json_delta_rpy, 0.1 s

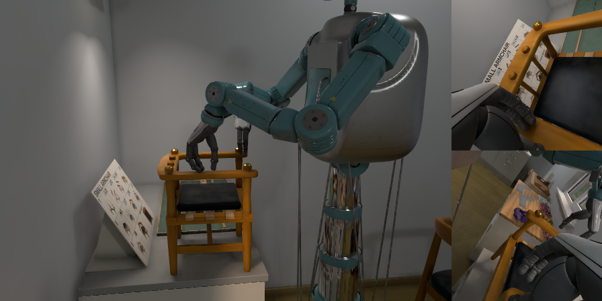R 326 -115 1103, 0 -1 -100, 26 97 -1, 30, tips 15 23 125, 24 68 125, 7 68 125. L 468 121 1105, -18 10 -98, -84 51 20, 28, tips 15 -25 124, 24 -68 125, 6 -68 125. Base. Camera 494 1166 1387, -8 -97 -22, -100 8 -1

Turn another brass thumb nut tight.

{"right": {"position": {"x": 7.6, "y": -3.5, "z": -0.3}, "grip": 0.26, "thumb": {"thumb_x": -1.7, "thumb_y": -2.3, "thumb_z": -0.2}}, "left": {"grip": 0.39}}
